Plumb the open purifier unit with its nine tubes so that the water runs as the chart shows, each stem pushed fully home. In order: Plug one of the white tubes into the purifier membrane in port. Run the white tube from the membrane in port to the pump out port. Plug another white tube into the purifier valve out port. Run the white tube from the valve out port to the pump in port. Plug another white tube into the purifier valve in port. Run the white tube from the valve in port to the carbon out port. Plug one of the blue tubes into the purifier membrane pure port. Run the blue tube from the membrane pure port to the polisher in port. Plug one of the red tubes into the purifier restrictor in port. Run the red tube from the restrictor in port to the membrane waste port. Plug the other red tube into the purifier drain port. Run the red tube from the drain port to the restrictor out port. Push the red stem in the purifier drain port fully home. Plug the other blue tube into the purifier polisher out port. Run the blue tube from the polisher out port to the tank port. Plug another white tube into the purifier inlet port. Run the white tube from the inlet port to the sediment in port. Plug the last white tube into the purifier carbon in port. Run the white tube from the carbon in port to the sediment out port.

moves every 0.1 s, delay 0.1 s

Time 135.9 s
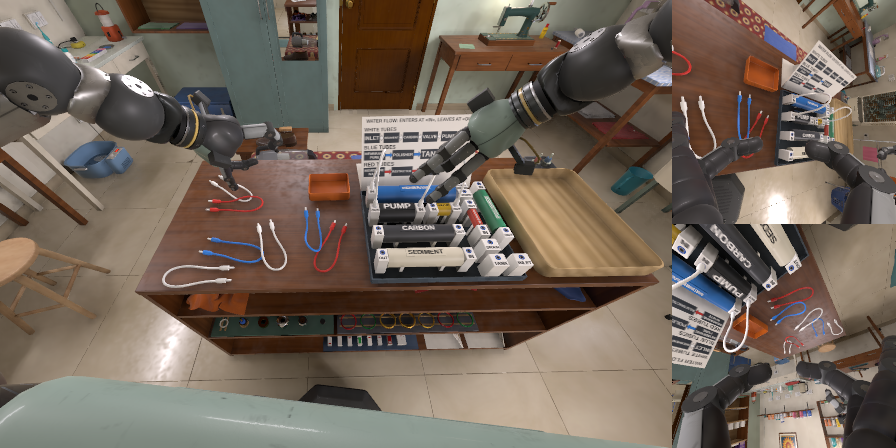C551 R550574349445579526450493414024t500478629i523602629m500520631r477603629e637530273 L464577359550567555580439502043t500531629i523398629m500471631r477398629e371545279 E506550

B506462546
B504475532
B502490515
hold
hold
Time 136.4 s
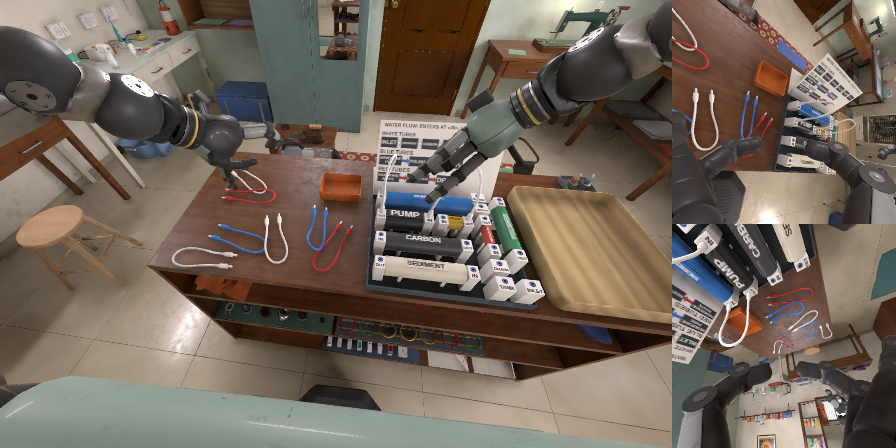C551 R548574349444579526450492414024t500478629i523602629m500520631r477603629e631529270 L462577359549568555580440502043t500531629i523398629m500471631r477398629e365545281 E506550

hold
hold
hold
hold
hold
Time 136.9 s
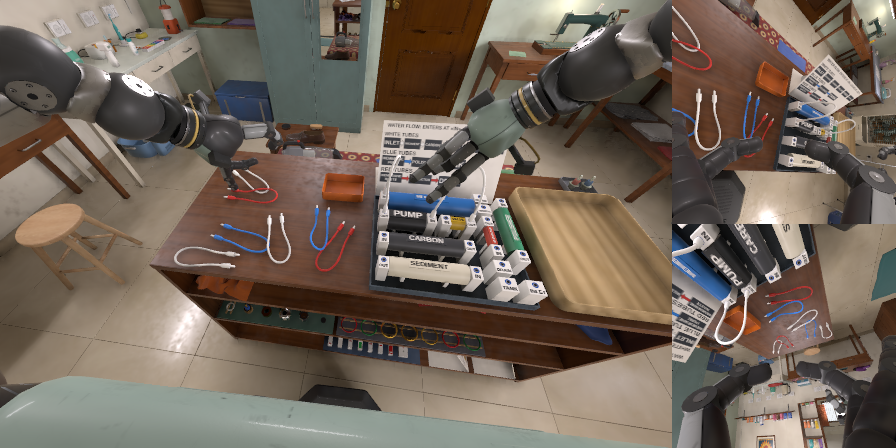C551 R549574349444579526450493414024t500478629i523602629m500520631r477603629e633529270 L463577359549568555580440502043t500531629i523398629m500471631r477398629e367545281 E506550

hold
L498517502495500505500t500496500m500502500
L499535507490500509500t500493500m500505500
L501543509487499511500m500505500
L500543509487499512500m500505500
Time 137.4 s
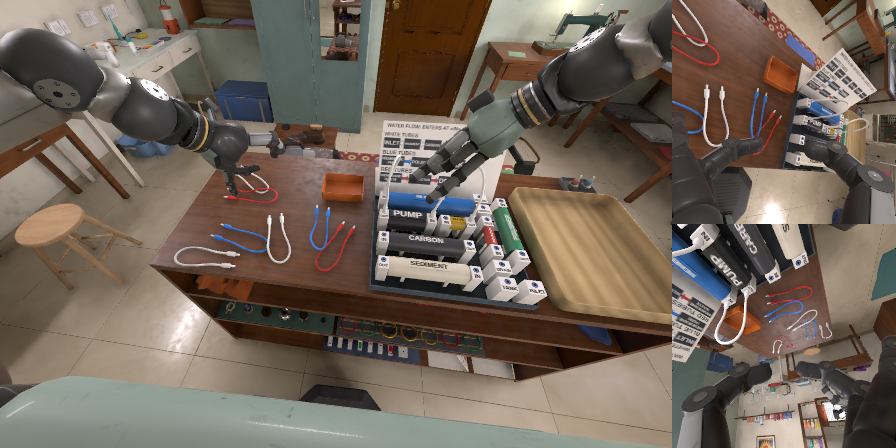C551 R549574349444579526450493414024t500478629i523602629m500520631r477603629e634529270 L463587361543577548585447508036t500527629i523398629m500473631r477398629e373545290 E506550

L499541508488499511500m500505500
L498541507488499511500t500498500m500505500
L498541507488499511500t500498500e529496529
L499542508488500512500t500499500m500501500e532485528
L498541509488500512500t500499499i500501501m500504499r500501501e536486528
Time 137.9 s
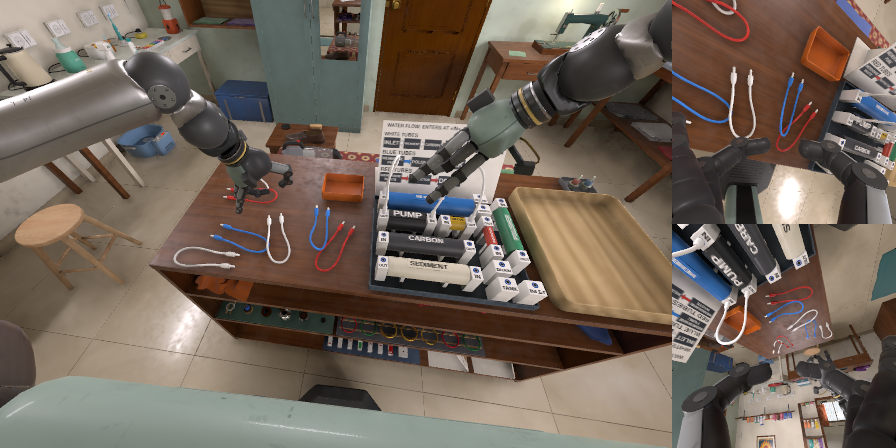C551 R549574348444579526450493414024t500478629i523602629m500520631r477603629e634530270 L462612366525593527593469520026t500524629i523398629m500480631r477398629e387543305 E506550

L498542509488499512500i500499500m500501500r500499500e540490528
L499542508488499511500m500502499e546492528
L498538508489499510500t500499500m500499500e546496525
L498523505493499507500e531501516
hold
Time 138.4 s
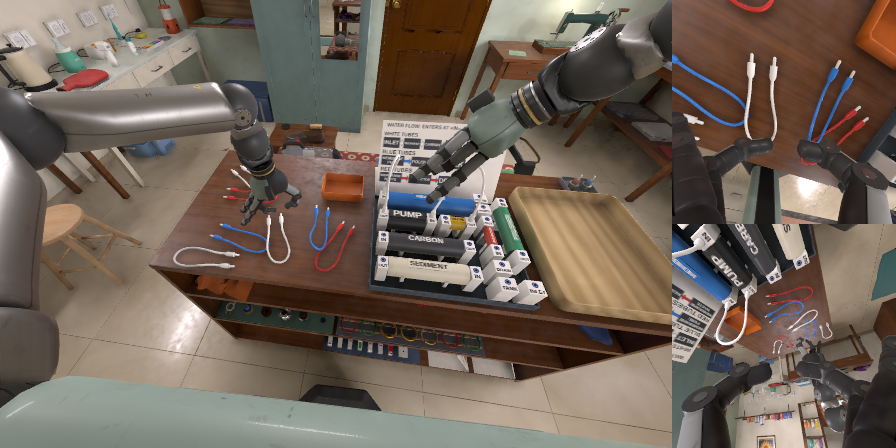C551 R549574348444579526450493414024t500478629i523602629m500520631r477603629e633529269 L460634370505600505597494525024t500523629i523398630m500481630r477398630e407540317 E506550

Lt500499500
hold
hold
hold
L500500500
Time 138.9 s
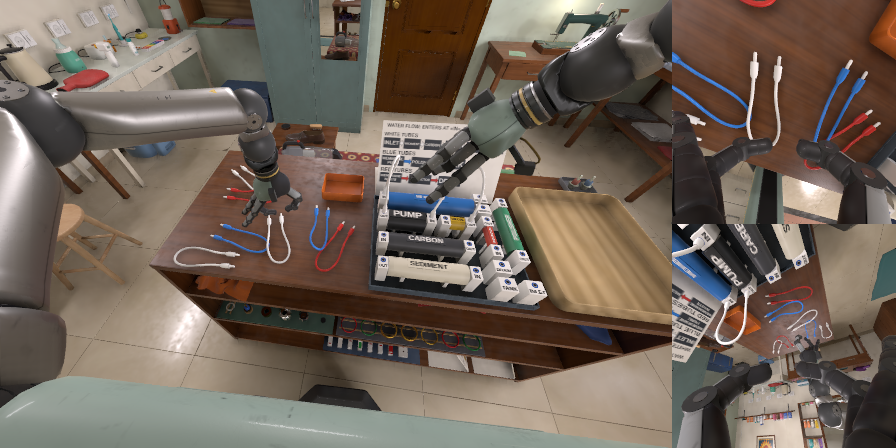C551 R549574348444579526450493414024t500478629i523602629m500520631r477603629e633529270 L460634370504600505597495525024t500522629i523398630m500481630r477398630e407540318 E506550

L500500500
hold
hold
hold
L501518486498501504500
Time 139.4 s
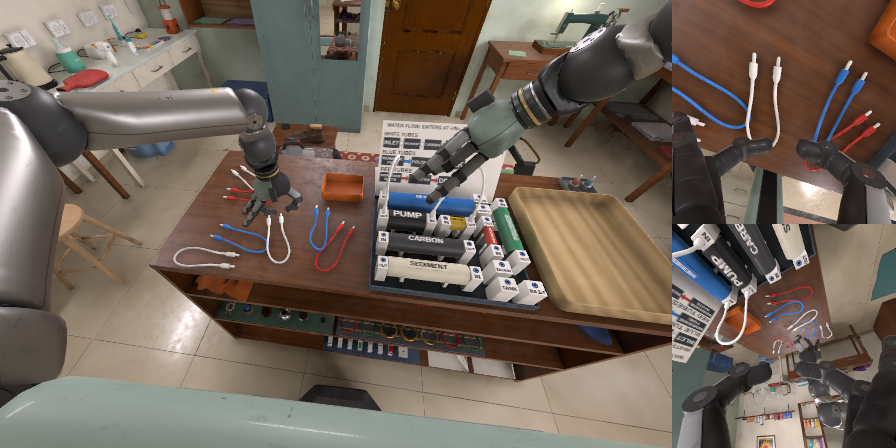C551 R549574348444579526450493414024t500478629i523602629m500520631r477603629e633529270 L460635370504600505597495525024t500522629i523398630m500481630r477398630e408540318 E506550

L503537474497503507500
L503543472496503508500
L503539477497502507500
L502534484498501505500
L501529489499501503500
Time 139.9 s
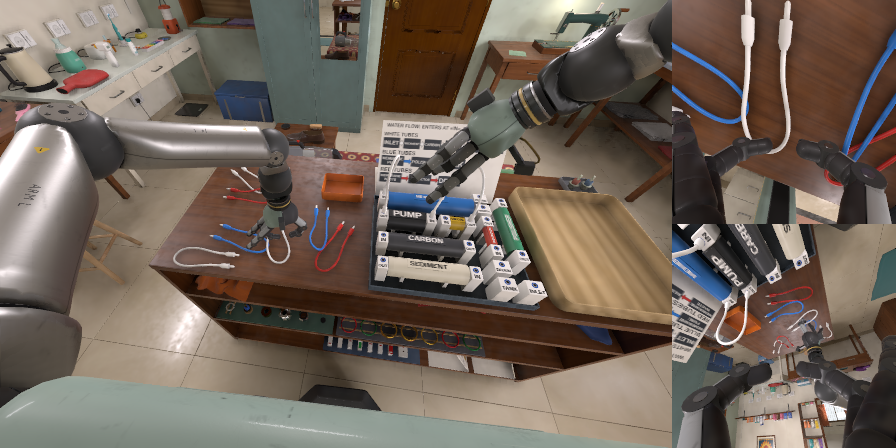C551 R549574348444579526450493414024t500478629i523602629m500520631r477603629e633529270 L462657358491600498597509521024t500522629i523398630m500481630r477398630e415550322 E506550

L499522494
L499517498500500500500
L500513499
L500509499
L499505499
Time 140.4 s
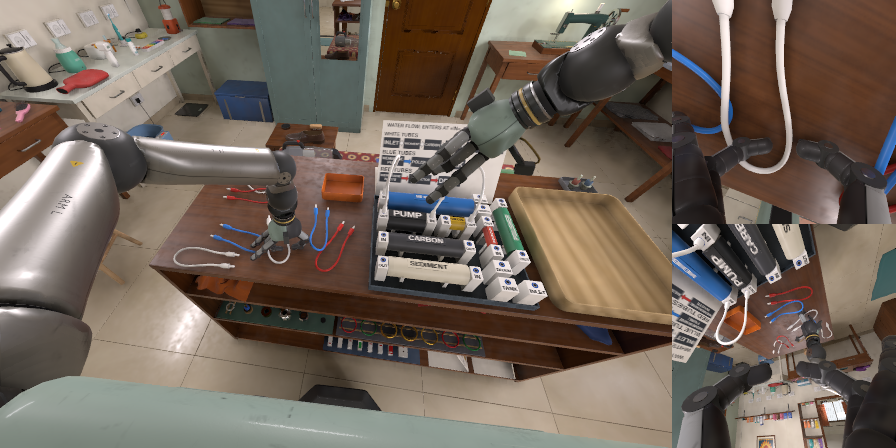C551 R549574348444579526450493414024t500478629i523602629m500520631r477603629e633529270 L462664358491600498597509521022t500521627i523398630m500481630r477398630e417555322 E506550

hold
L498503499t500501502
Lt500502503
Lt500501502i500499499m500501500r500499499
L498502499t500497502m500505500
L499501499
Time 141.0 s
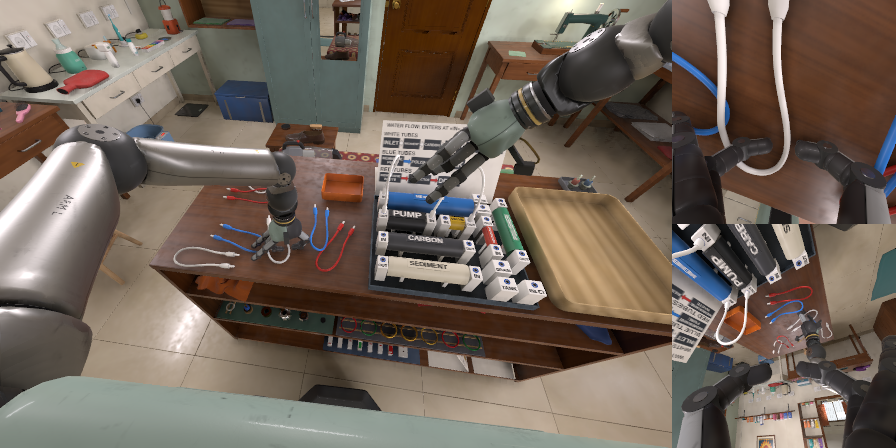C551 R549574349444579526450493414024t500478629i523602629m500520631r477603629e633529270 L462664358491600499597509521021t500520627i523399631m500482630r477399631e417556323 E506550

hold
Lt500497501m500505500
Lm500505500
Lt500498501
R499499499 Lt500497501m500505500
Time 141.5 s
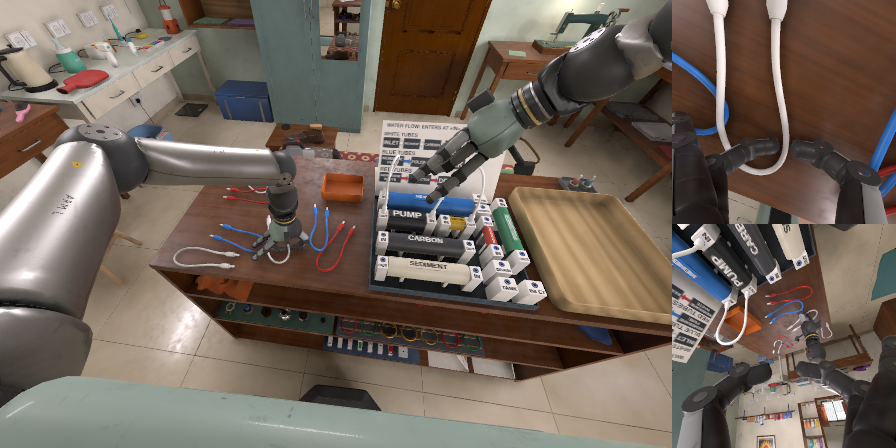C551 R549574348444579526450493414024t500478629i523602629m500520631r477603629e633529270 L462664358491600498597509521009t500516628i523399631m500489630r477399631e417556323 E506550

Lt500497501m500505500
L498500498t500497501m500505500
Lt500497501m500505500
L498498499t500496501m500505500
L498497499m500505500
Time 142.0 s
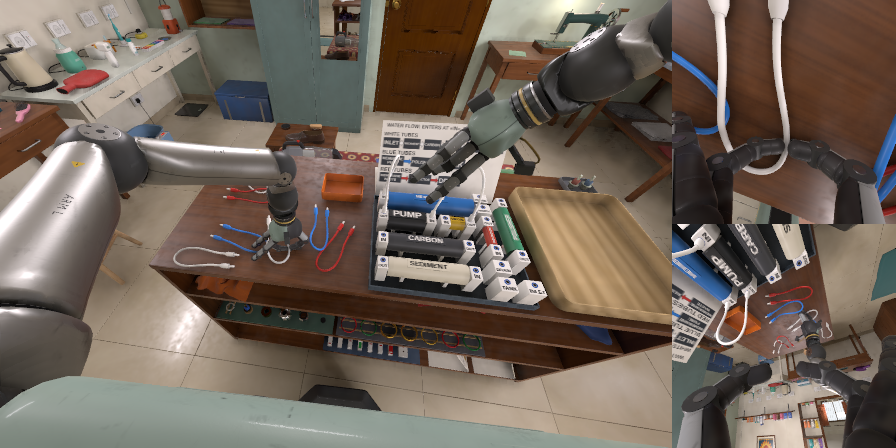C551 R549574348444579526450493414024t500478629i523602629m500520631r477603629e633529270 L462663358491600498597509521001t500512629i523399631m500494632r477399631e417555322 E506550

Lt500495500m500506499
Lt500498498m500505497
Lt500494496i500501500m500510493r500501500
Lt500491494i500504503m500514490r500504503
Lt500490494i500507505m500515489r500507505
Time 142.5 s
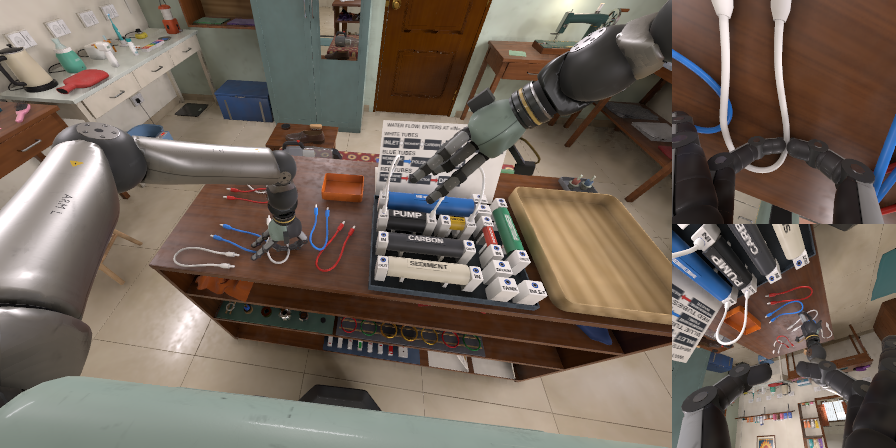C551 R549574348444579526450493414024t500478629i523602629m500520631r477603629e633529270 L462663358491600498597510521000t500512630i523404635m500494632r477404635e417555322 E506550

Li500506504m500515490r500506505
Li500504503r500504503
L499498498
Li500499499r500501501
Li500499499r500501501
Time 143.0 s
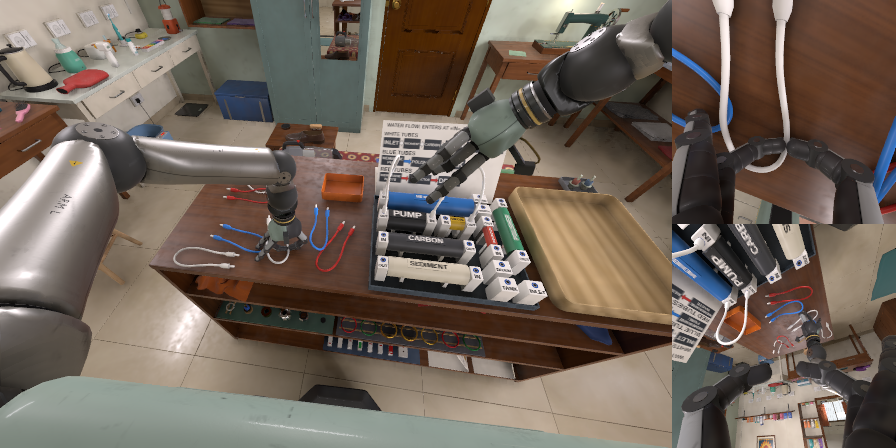C551 R549574348444579526450493414024t500478629i523602629m500520631r477603629e633529270 L462663358491600498597510521000t500512630i523412641m500494632r477410639e417555322 E506550

hold
Li500498499
L500496499
L500488499
L499480499
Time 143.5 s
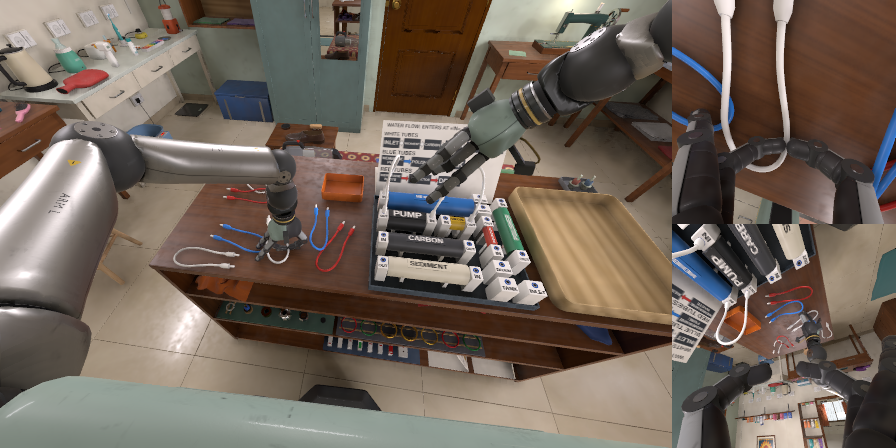C551 R549574348444579526450493414024t500478629i523602629m500520631r477603629e633529269 L462661357491600498597510521000t500512630i523412641m500494632r477411640e416554322 E506550

L499473499501500499500
L499466499503500496500
L498458499505500493500
L498453499506500490500e466476483
L498451498507498488500
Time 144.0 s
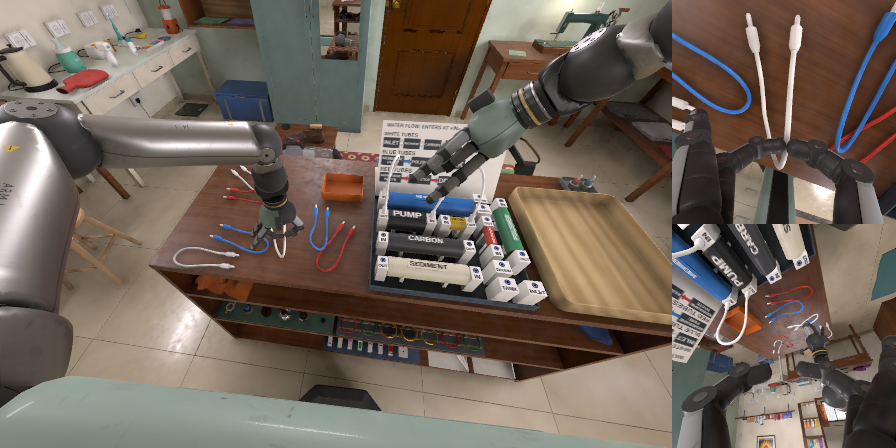C551 R549574348444579526450493414024t500478629i523602629m500520631r477603629e633529269 L462638358503600507598496521000t500512630i523412641m500494632r477411640e404543317 E506550

L498452498508495488500
L499457498507491489500
L499461499505488489500
L499464499503486490500
L500466499502485491500
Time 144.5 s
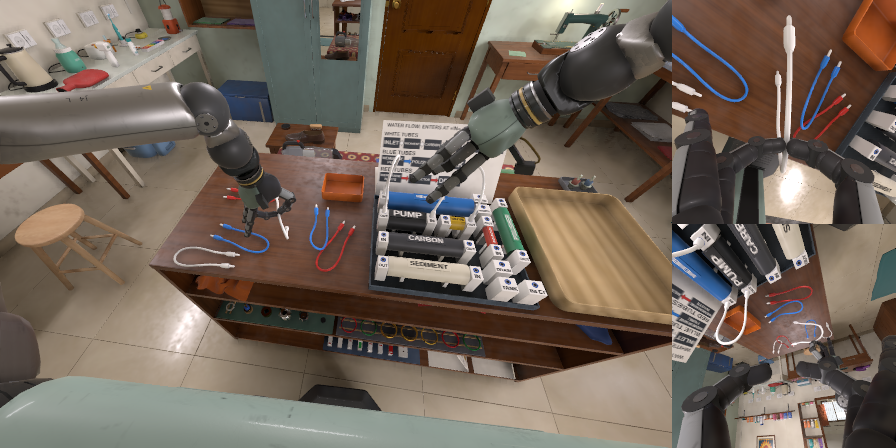C551 R549574348444579526450493414024t500478629i523602629m500520631r477603629e633529270 L462616358520596520588474539000t500512630i523412641m500494632r477411640e388537305 E506550

L500466499502484491500
L500468499502484491500
L500469499502484491500e490493488
L500472498500485490500e490494488
L501474499499486489500
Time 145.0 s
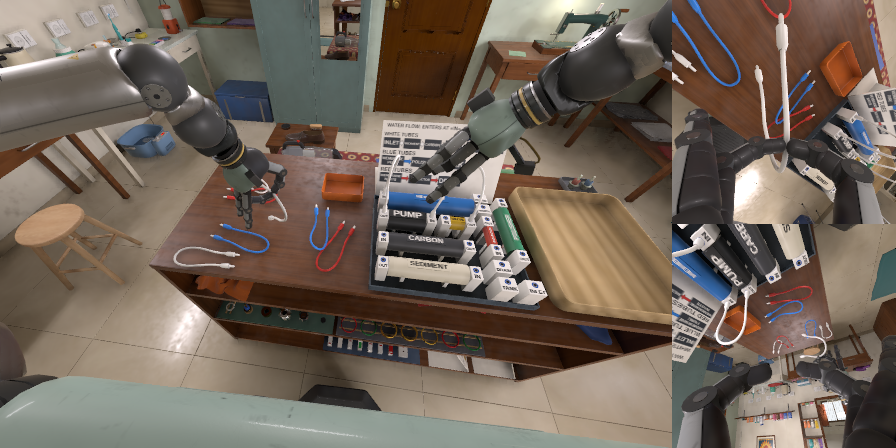C551 R549574349444579526450493414024t500478629i523602629m500520631r477603629e633529270 L462601358528591529569460560000t500512630i523412641m500494632r477411640e380534297 E506550

L501477499499487488500
L500477499499486488500
L500477498498486488500
L502477498498487488500
L502478499498487488500
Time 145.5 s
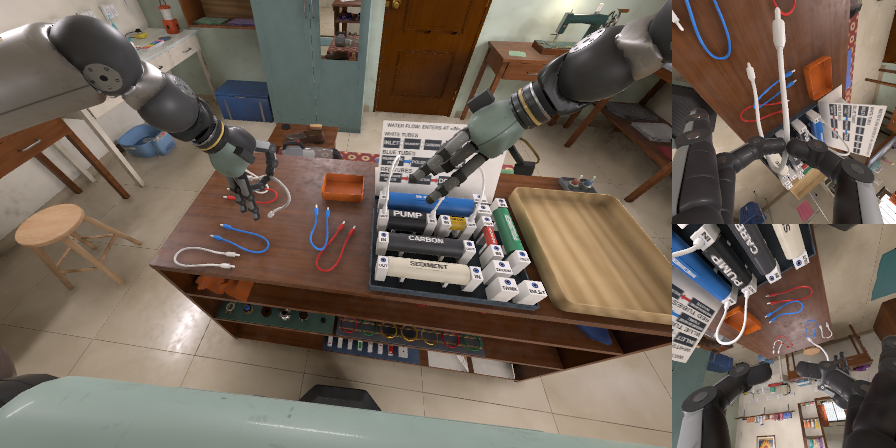C551 R549574349444579526450493414024t500478629i523602629m500520631r477603629e634530270 L463589358540584536540449576000t500512630i523412641m500494632r477411640e374536290 E506550

L501478499498487488500
L502478499498487487500
L502478499497488487500
L504478499496490486500
L506479499495492485500
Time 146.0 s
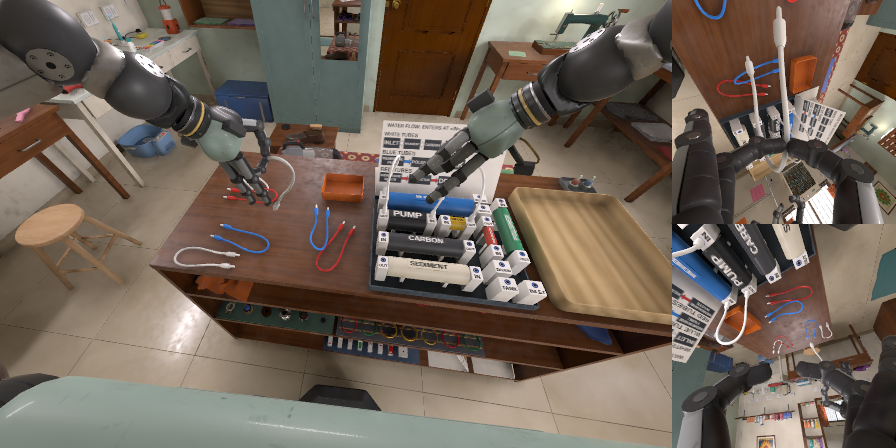C551 R549574349444579526450493414024t500478629i523602629m500520631r477603629e633529270 L464577358550575542508447584000t500512630i523412641m500495632r477411640e370537284 E506550

L507479499494494484500
L507479499494494483500
L507479499494494483500
L507479499494494484500e495503492
L508479499494495483500e496501491
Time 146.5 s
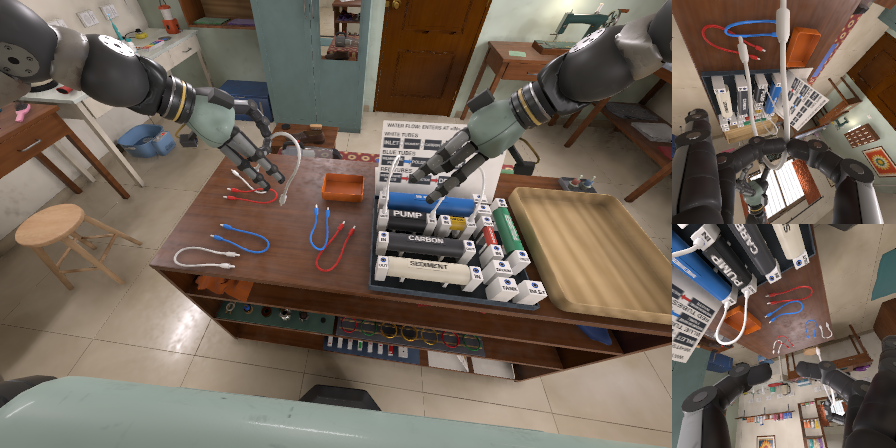C551 R549574349444579526450493414024t500478629i523602629m500520631r477603629e634529270 L469564358568560541481460590000t500512630i523412641m500495632r477411640e367540279 E506550

L509479499493495483500e495505493
L510481499493496484500
L513484500493499484500
R488499501500499501500 L517487500494503484500
R466499504499497502500 L521491500494506484500
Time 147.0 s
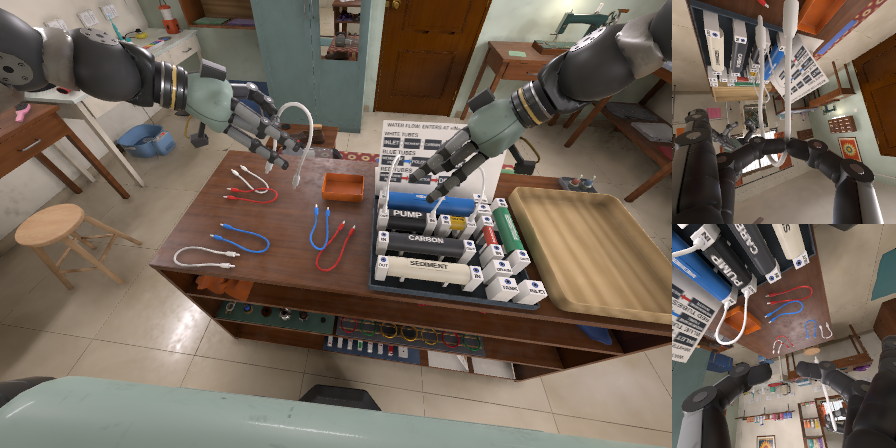C551 R547574349444579526450492414024t500478629i523602629m500520631r477603629e633529271 L476556358582544537470478593000t500512630i523412641m500495632r477411640e366543278 E506550

R451499506498495503500 L523494501493508485500
R446499506498495503500 L524495501493509485500
R446498506498495504500e472495531 L525495501494509485500
R447497505498494504500e470495530 L526494499494509484500
R461497503499496503500 L520495498495507488500
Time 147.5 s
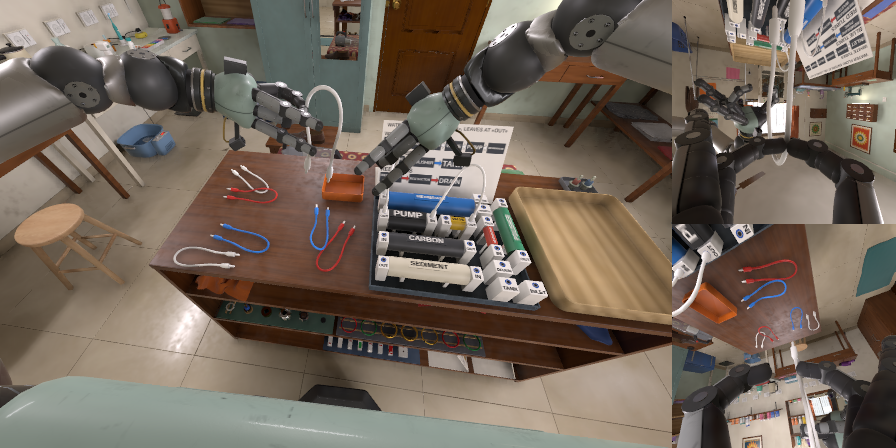C551 R519573353437576516460486410024t500478629i523602629m500520631r477603629e618526288 L490552359596522518482498598000t500512630i523412641m500495632r477411640e370548286 E506550

R481499500 L509498498498504494500
R497499498 L503498498
hold
hold
hold
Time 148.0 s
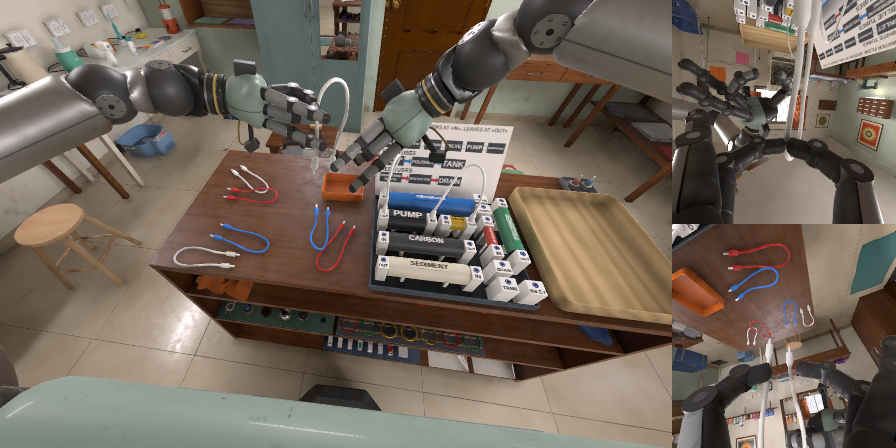C551 R514573353436575515461485409024t500478629i523602629m500520631r477603629e615527291 L492552359597517514485500599000t500512630i523412641m500495632r477411640e371549288 E506550

hold
R501500501 L501500500
hold
hold
L501499498
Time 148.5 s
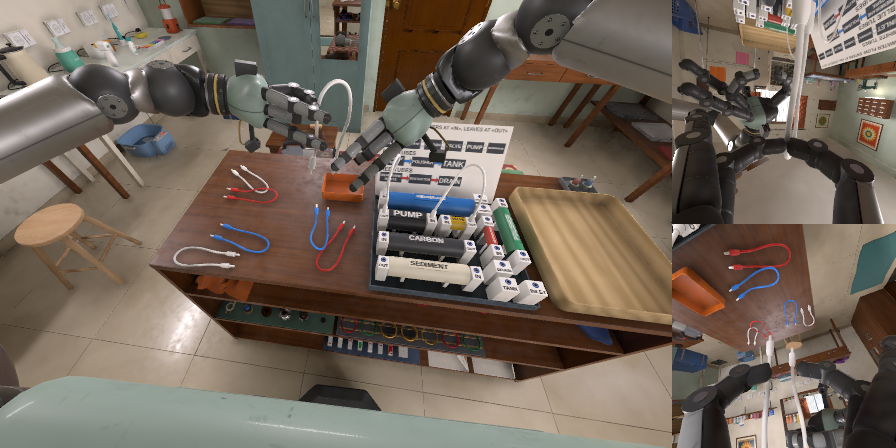C551 R514573353436575515461485409024t500478629i523602629m500520631r477603629e615527291 L492552359597517514485500599000t500512630i523412641m500495632r477411640e371549288 E506550

hold
hold
hold
hold
hold
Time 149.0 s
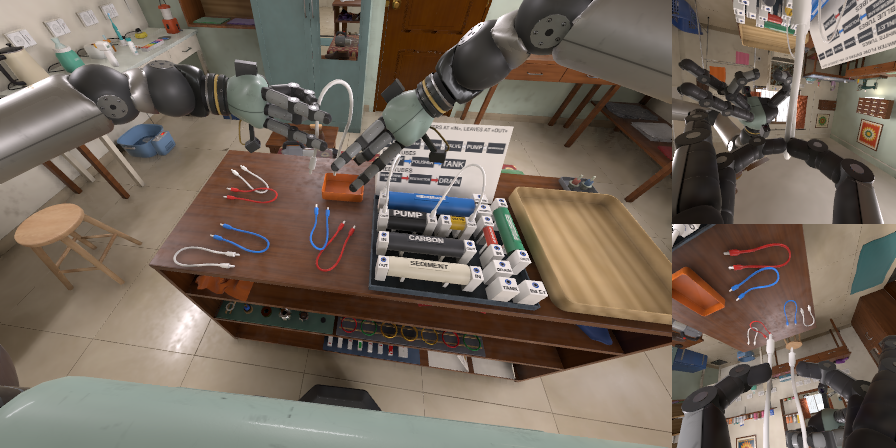C551 R514573353436575515461485409024t500478629i523602629m500520631r477603629e616527291 L492552359597517514485500599000t500512630i523412641m500495632r477411640e372549288 E506550

hold
hold
hold
hold
hold
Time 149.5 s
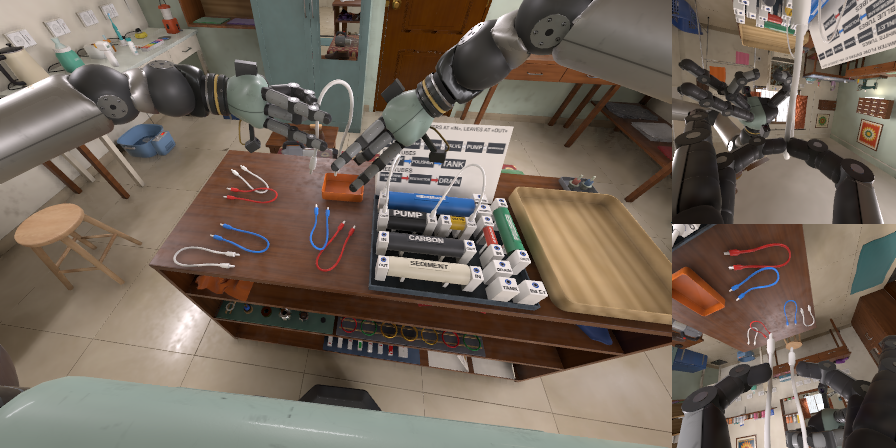C551 R514573353436575515461485409024t500478629i523602629m500520631r477603629e616527291 L492552359597517514485500599000t500512630i523412641m500495632r477411640e372549288 E506550

R492507506498504501500
R484515512496508501500
R481518515496509501500
R482515514497509501500
R484511511497507501500
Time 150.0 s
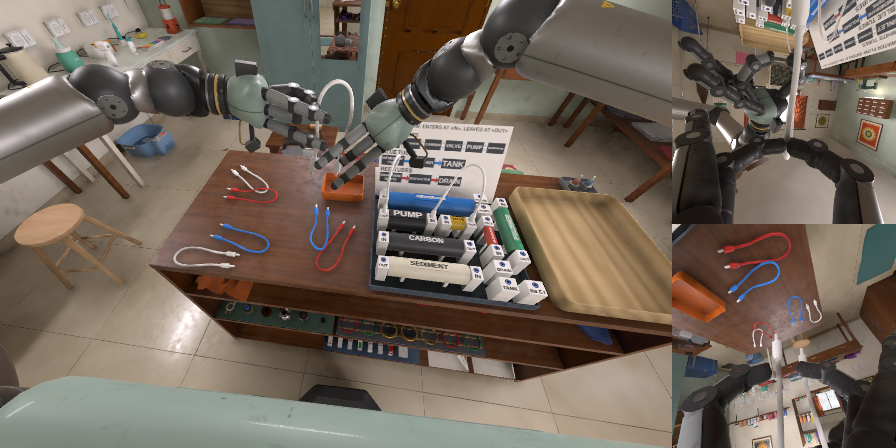C551 R505581360437575519449479417024t500478629i523602629m500520631r477603629e609530297 L492552359597517514485500599000t500512630i523412641m500495632r477411640e372549288 E506550

R485507510498504501500
R485505509500502501500
R487504507
R493501504
hold
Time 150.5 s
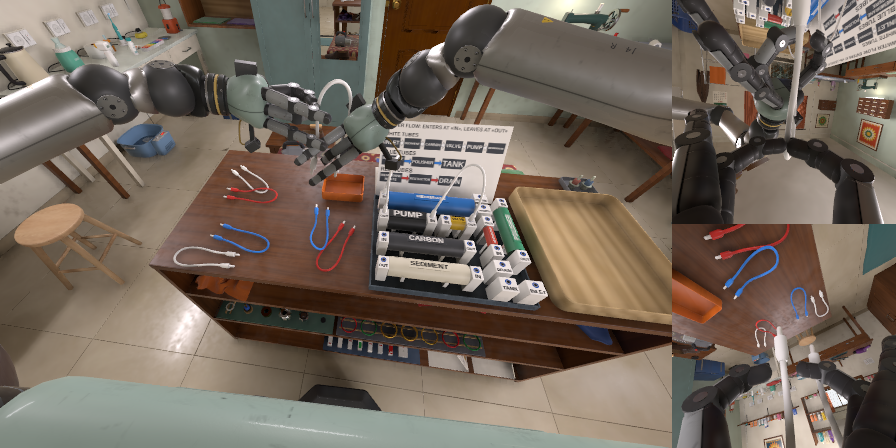C551 R499583365437575520447477418024t500478629i523602629m500520631r477603629e603532301 L492552359597517514485500599000t500512630i523412641m500495632r477411640e372549288 E506550

R501499498
R501499498
hold
hold
hold
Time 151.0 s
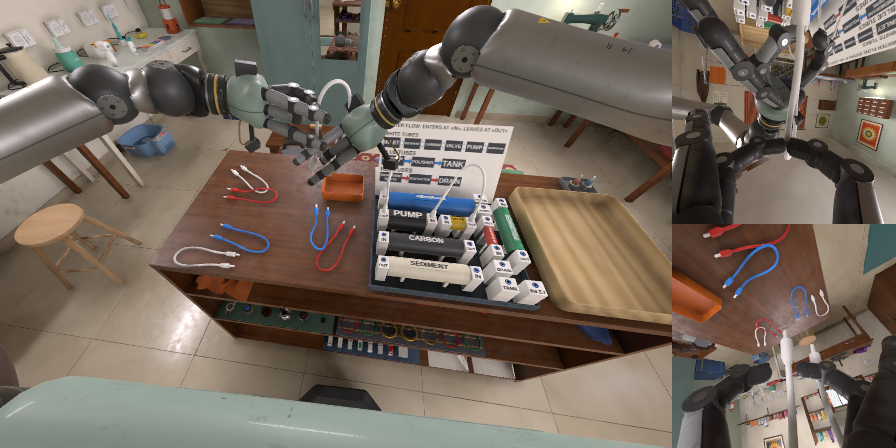C551 R499583365437575520447477418024t500478629i523602629m500520631r477603629e602532302 L492552359597517514485500599000t500512630i523412641m500495632r477411640e372549288 E506550

R501499498
hold
hold
R502496494t500502500m500498500
R502494491t500505500m500494500
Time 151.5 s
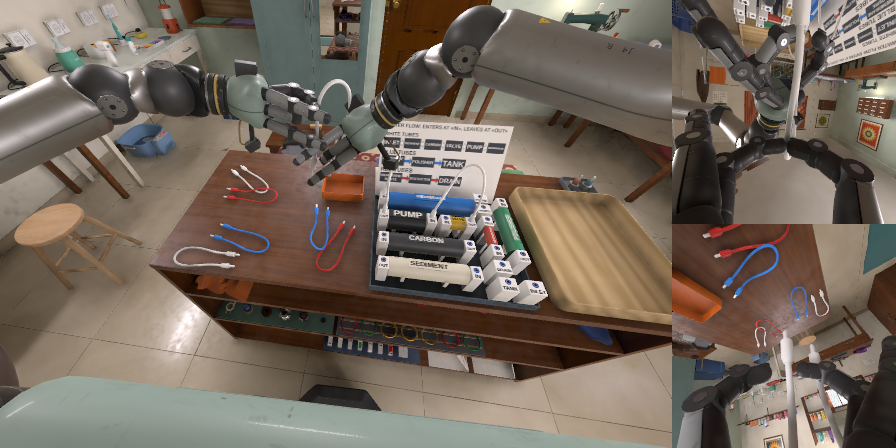C551 R499582364437575520447477418023t500479629i523602629m500519631r477603629e603532301 L492552359597517514485500599000t500512630i523412641m500495632r477411640e372549288 E506550

R502495493
Rt500504500m500494500
Rt500503500m500494500
Rt500503500m500494500
R500499498t500503500m500494500
